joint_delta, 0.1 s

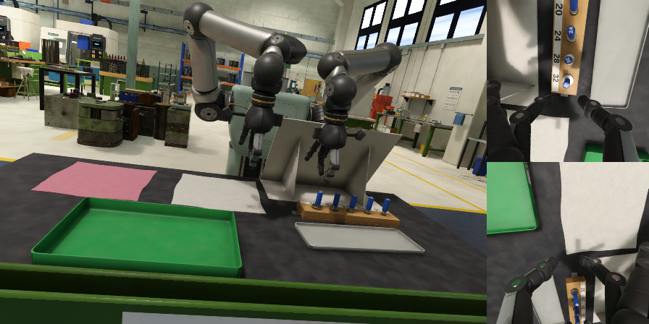R joints 143 14 -131 95 -65 54 -18, 509 -111 1030, -11 0 -99, -99 1 11, 31, tips 0 -25 145, 23 103 129, 0 23 147, -23 103 129. L joints 139 15 -124 98 -72 47 -16, 496 106 1011, -8 7 -99, 100 0 -8, 30, tips 0 25 144, 23 -99 132, 0 -23 146, -23 -100 132. Torso joints 602. Base. Camera 1283 -252 1231, -95 15 -26, 11 98 15

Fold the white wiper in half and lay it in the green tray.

R491490511495502497518501t500500500i500500500m500499500r500500500 L524399436422488571452501t500500500i500498498m500499500r500498498 T499 B500500500
